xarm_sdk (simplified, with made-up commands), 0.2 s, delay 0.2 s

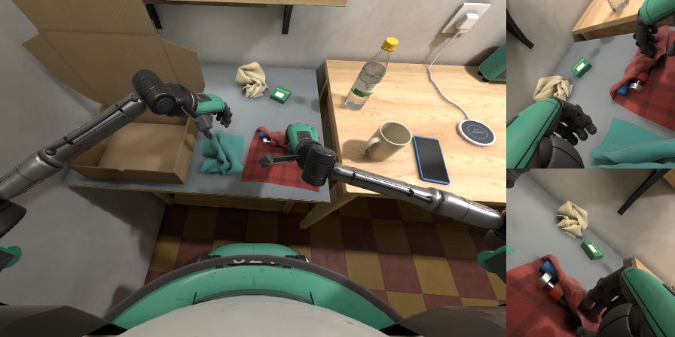R 458 -113 47, 26 -1 -96, 96 1 26, 22, tips 15 29 124, 21 66 126, 4 65 126, -13 65 122, -28 67 109. L 483 102 98, 1 0 -100, -77 64 0, 44, tips 15 -17 124, 21 -76 125, 4 -76 125, -13 -77 122, -28 -79 109. Base. Head 0 55. Camera 129 0 542, 45 0 -89, 0 -100 0
right.set_servo_cartesian([457.5, -112.7, 47.0, 164.7, 0.5, 90.3])
right.set_gripper_position(194)
right.move_thumb(15.0, 28.9, 124.2)
right.move_index(21.0, 66.5, 126.0)
right.move_middle(3.7, 65.2, 126.2)
right.move_ring(-12.6, 64.8, 121.6)
right.move_little(-27.9, 66.8, 109.3)
left.set_servo_cartesian([483.5, 102.4, 98.1, -179.8, 0.4, -129.6])
left.set_gripper_position(388)
left.move_thumb(15.1, -17.5, 124.4)
left.move_index(21.3, -76.2, 125.1)
left.move_middle(4.0, -76.5, 125.4)
left.move_ring(-12.7, -76.6, 121.8)
left.move_little(-28.0, -78.6, 108.9)
base.move(0.0, 0.0, 0.0)
head.move(0.1, 55.0)

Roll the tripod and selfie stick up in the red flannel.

right.set_servo_cartesian([453.8, -137.3, 68.4, 169.2, 0.6, 103.1])
right.set_gripper_position(182)
right.move_thumb(14.9, 29.0, 124.2)
right.move_index(21.0, 64.8, 125.1)
right.move_middle(3.7, 64.2, 125.0)
right.move_ring(-12.5, 64.4, 121.6)
left.set_servo_cartesian([483.3, 102.5, 98.3, -179.8, 0.4, -129.6])
left.set_gripper_position(391)
left.move_thumb(15.3, -17.6, 124.8)
left.move_index(21.3, -76.3, 125.1)
left.move_middle(4.0, -76.4, 125.1)
left.move_ring(-12.8, -76.9, 121.9)
left.move_little(-28.0, -78.3, 109.1)
base.move(-0.1, 0.0, 0.0)
